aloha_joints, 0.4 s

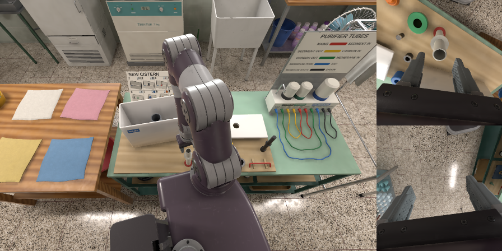R joints 27 0 12 129 0 39 -27, 293 -307 486, 0 0 -100, 0 100 0, 94. L joints 96 34 42 121 0 -17 0, 38 395 235, 0 0 -100, -99 -10 0, 52. Torso joints 929. Base. Head 76 60. Camera -44 66 1028, 12 49 -86, 97 -24 0
[1.676, 0.600, 0.730, 2.108, -0.002, -0.299, -0.003, 0.55, 0.472, -0.007, 0.215, 2.257, 0.000, 0.677, -0.472, 1.00, 0.929, 0.000, 0.000, 0.000, 1.324, 1.042]

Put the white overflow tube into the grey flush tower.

[1.670, 0.687, 0.762, 2.037, 0.007, -0.340, -0.006, 0.43, 0.472, -0.007, 0.215, 2.257, 0.000, 0.677, -0.472, 1.00, 0.929, 0.000, 0.000, 0.000, 1.324, 1.042]
